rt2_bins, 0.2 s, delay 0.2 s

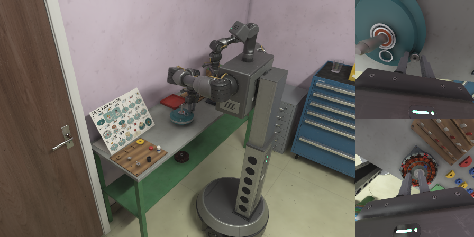R 448 -367 185, 0 1 -100, 73 -68 -1, 19. L 449 -61 71, 0 1 -100, -16 -99 -1, 31. Base. Camera -487 1381 1121, 50 -67 -55, -80 -59 0

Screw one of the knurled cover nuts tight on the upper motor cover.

0 128 128 128 128 128 128 212 128 128 128 128 128 209 184 128 128 128
